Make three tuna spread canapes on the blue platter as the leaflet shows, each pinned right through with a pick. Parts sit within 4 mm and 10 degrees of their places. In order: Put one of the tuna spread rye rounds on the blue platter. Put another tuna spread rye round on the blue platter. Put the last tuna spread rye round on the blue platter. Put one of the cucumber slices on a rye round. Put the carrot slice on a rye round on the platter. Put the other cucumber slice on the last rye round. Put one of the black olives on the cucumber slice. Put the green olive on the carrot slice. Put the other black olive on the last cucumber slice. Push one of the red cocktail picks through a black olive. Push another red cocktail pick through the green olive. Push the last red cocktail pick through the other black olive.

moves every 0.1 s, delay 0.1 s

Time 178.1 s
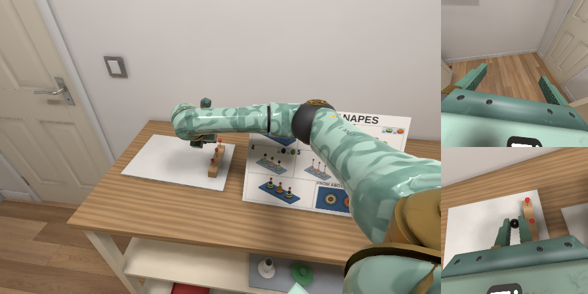C538 R488603397512574566598500482018e550555343 L350553184419542540549513586110e405488221 E462538

R517468534500496500500
R519468534500495500500
R521468533501495500500
R522468531501496500500
R525468527500496500500
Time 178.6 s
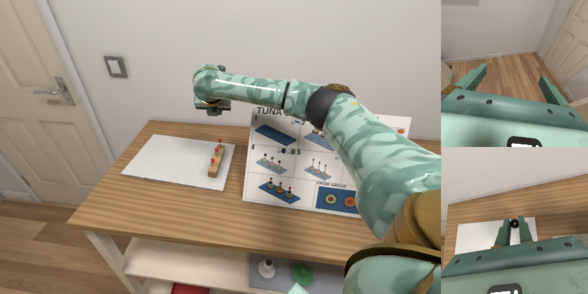C538 R498586416507574567600500490018e557547343 L350552184419542540549513586110e405488221 E462538

R529470522500496500500
R536476516501497500500
R539484510
R534492510500499500500
R526499512500499500500
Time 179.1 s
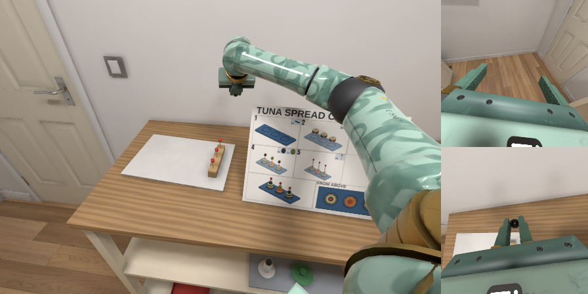C538 R516573426503574567600500495018e567543342 L350552184419542540549513586110e405488221 E462538

R517502512
R511502509
hold
hold
R500500499
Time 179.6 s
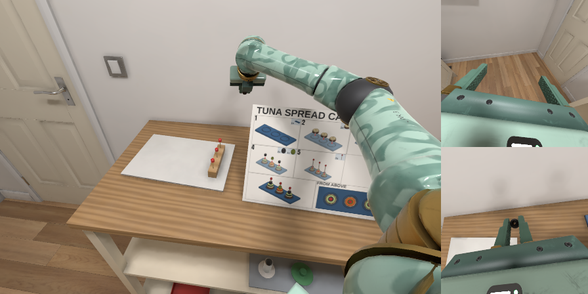C538 R523574430503574567600500496018e570543341 L350552184419542540549513586110e405488221 E462538

hold
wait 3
R499500500
hold
hold
R500499499
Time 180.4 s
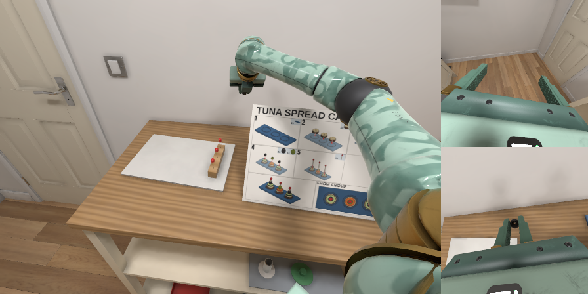C538 R523574430503574567600500496018e570543341 L350552184419542540549513586110e405488221 E462538

hold
B499499500
B497496500
B494492500
B490488500
B486484500
B483479499
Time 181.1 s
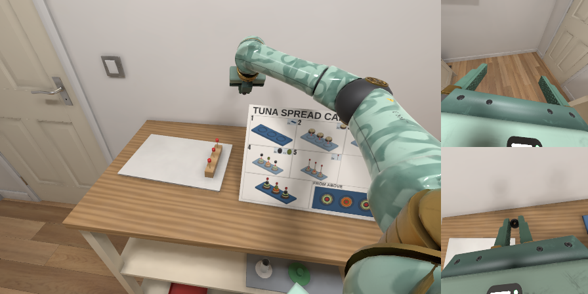C538 R523574430503574567600500496018e570543341 L350553184419543540549513586110e405488221 E462538

B481475499
B478473500
B475470500
B473467499
B472465499
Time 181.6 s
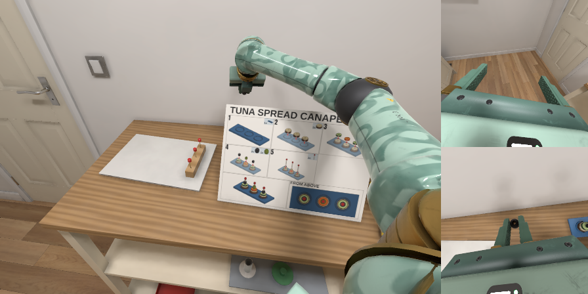C538 R523574430503574567600500496018e572543340 L350552184419543540549513586110e407488221 E462538

B471463499
B470462500
B469462500
B469462499
B469462499
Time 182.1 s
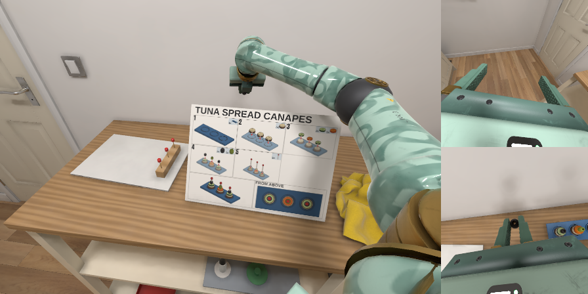C538 R523574430503574567600500496018e573543340 L350552184419543540549513586110e408488221 E462538

B470463499
B471464499
B473466500
B475469500
B477472499
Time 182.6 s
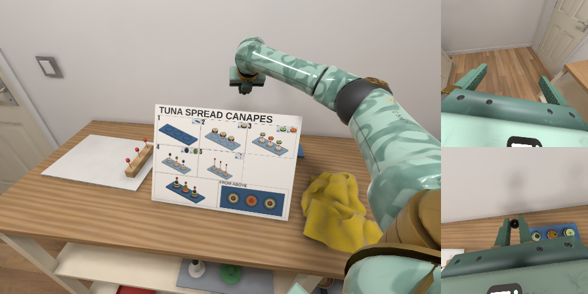C538 R523574430503574567600500496018e569543341 L350552184419542540549513586110e405488221 E462538

B480475499
B483478500
B485482500
B489486500
B493491500
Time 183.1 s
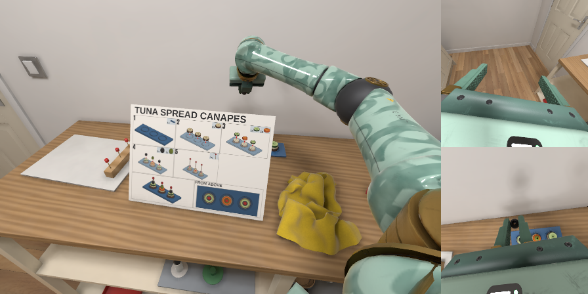C538 R523574430503574567600500496018e571543341 L350552184419542540549513586110e406488221 E462538

B496495500
hold
hold
hold
R506497500
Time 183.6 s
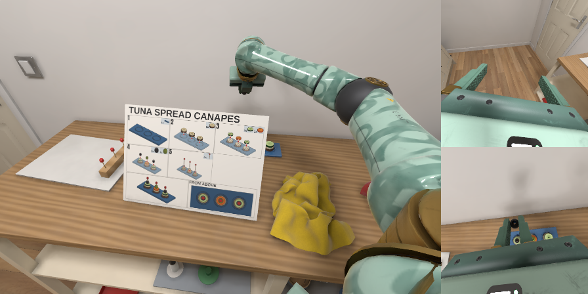C538 R523574430503574567600500496018e570543341 L350552184419542540549513586110e405488221 E462538

R513496499500499500500
R521497495
R527501490500498500500
R533509483500496500500
R535517476500495500500
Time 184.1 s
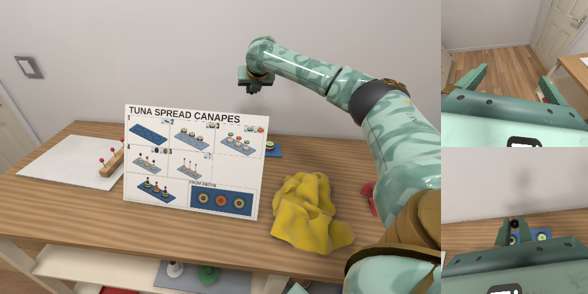C538 R531574428502574567600500498018e578543338 L350552184419543540549513586110e405488221 E462538

R533526473499495500500
R530533473499494500500
R525540476499494500500
R520545479499494501500
R514546484500495501500
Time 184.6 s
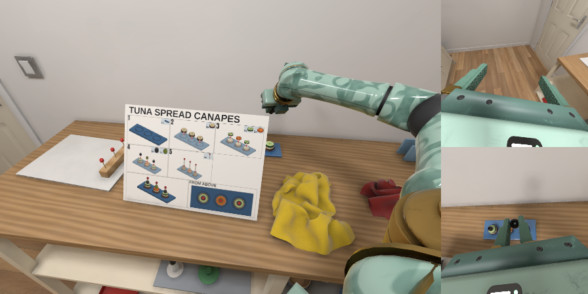C537 R547589415495574567600499508018e599544325 L350552184419542540549513586110e405488221 E462538

R509545489500496500500
R505539494499497500500
R502531497500498500500
R500522498500499500500
R500514499
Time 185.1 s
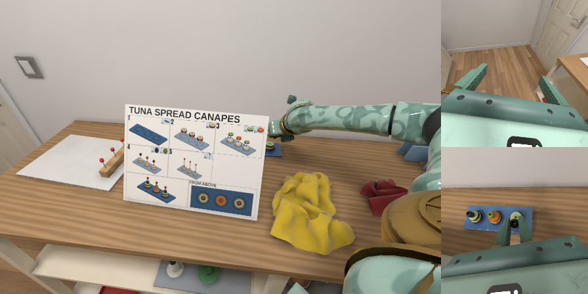C538 R552611410490574567599500514018e602546322 L350552184419543540549513586110e405488221 E462538

R500507500
hold
hold
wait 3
R501499500
hold
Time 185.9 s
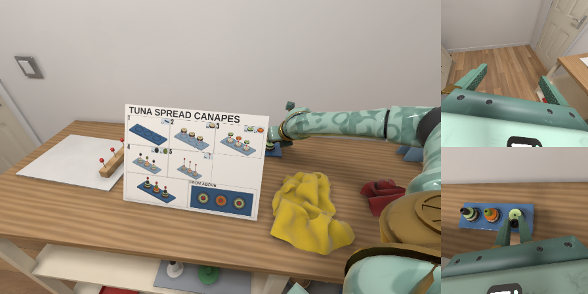C538 R552615410490574566599500514018e601547323 L350552184419542540549513586110e405488221 E462538

hold
hold
R499501507
R497503515
R497508517
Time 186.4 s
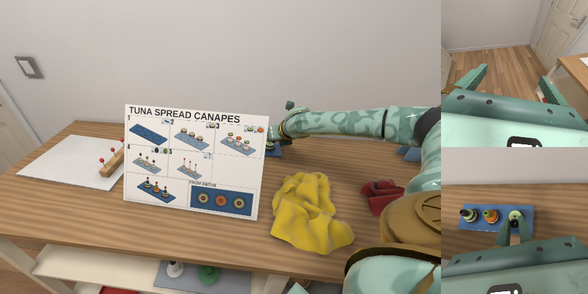C537 R552615412490574566599500514018e600547324 L350552184419542540549513586110e405488221 E462538

R498512515
R499512509
R500510503
R500506500
R499503499500500500511
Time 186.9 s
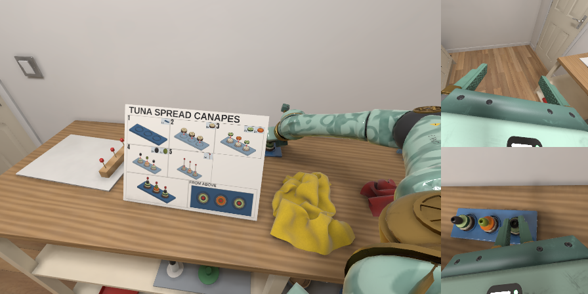C538 R551621418490574566599500514018e595551327 L350552184419542540549513586110e405488221 E462538

hold
hold
hold
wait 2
R501493500
R501486500
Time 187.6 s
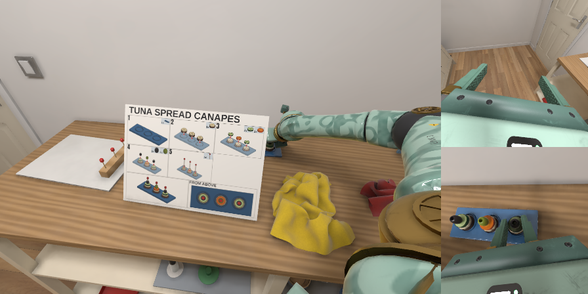C538 R551621417490574566599500514029e595552328 L350552184419542540549513586110e405488221 E462538

R500477500
R499470500
R498461501
R496454502500501500500
R493449504
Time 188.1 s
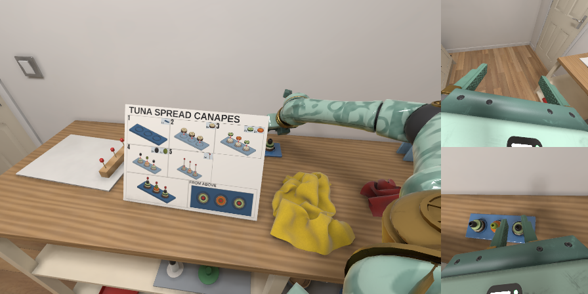C538 R550605418490574566599500514029e598548326 L350552184419542540549513586110e405488221 E462538

R489449506500502500500
R484451508500502500500e488491511
R479454510500502500500
R473461514
R468472515500501500500
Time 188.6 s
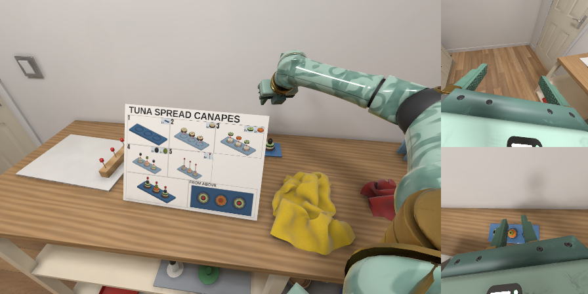C537 R542579422492574567599500512029e594543329 L351552184419542540549513586110e405488221 E462538

R468483515
R473493513500501500500
R481499509501501500500
R488502505
R494502502
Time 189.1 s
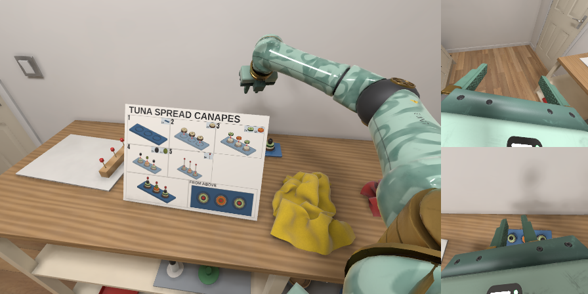C538 R528573429493574566599500510029e579542338 L351552184419543540549513586110e405488221 E462538

hold
hold
hold
B501501500
B503503500
B505507500
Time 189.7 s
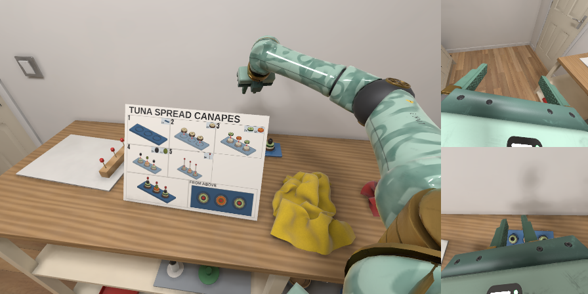C538 R526574429493574567599500510029e577542338 L350552184419542540549513586110e405488221 E462538

B508511500
B512514500
B515517501
B517521501
B520524500
